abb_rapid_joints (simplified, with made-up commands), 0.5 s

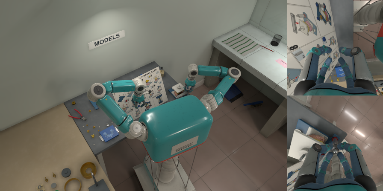R joints 58 86 -42 136 100 -94 -112, 322 -320 94, -1 -1 -100, -100 6 1, 21, tips 0 -17 123, 17 0 123, 0 17 123, -17 0 123. L joints 120 58 -90 131 -64 72 -43, 301 130 150, 0 0 -100, -71 -71 0, 30, tips 0 22 123, 21 0 123, 0 -21 123, -21 0 123. Torso joints 372. Base. Camera -634 542 1474, 58 -28 -77, -42 -91 2
T_ROB_R: MoveAbsJ [58.3,85.8,-42.4,135.7,100.1,-94.2,-111.6], v10, fine, tool0;
T_ROB_R: g_MoveTo 20.6;
T_ROB_R: Set_thumb [0.0,-16.8,123.1];
T_ROB_R: Set_index [17.1,0.0,123.3];
T_ROB_R: Set_middle [0.0,17.2,122.9];
T_ROB_R: Set_ring [-17.0,0.0,123.2];
T_ROB_L: MoveAbsJ [119.8,57.7,-90.2,131.4,-64.0,72.4,-43.4], v10, fine, tool0;
T_ROB_L: g_MoveTo 29.6;
T_ROB_L: Set_thumb [0.0,21.7,123.2];
T_ROB_L: Set_index [21.1,0.0,122.6];
T_ROB_L: Set_middle [0.0,-21.3,123.1];
T_ROB_L: Set_ring [-21.2,0.0,123.1];
Set_torso [371.8];
Set_base [0.0,0.0,0.0];

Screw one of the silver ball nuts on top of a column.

T_ROB_R: MoveAbsJ [57.3,85.3,-41.7,135.9,99.4,-94.5,-127.9], v10, fine, tool0;
T_ROB_R: g_MoveTo 15.4;
T_ROB_R: Set_thumb [0.0,-12.8,123.1];
T_ROB_R: Set_index [12.1,0.0,123.3];
T_ROB_R: Set_middle [0.0,13.2,122.9];
T_ROB_R: Set_ring [-13.0,0.0,123.2];
T_ROB_L: Set_thumb [0.0,21.8,123.2];
T_ROB_L: Set_index [21.2,0.0,122.6];
T_ROB_L: Set_middle [0.0,-21.6,122.7];
T_ROB_L: Set_ring [-21.5,0.0,122.8];
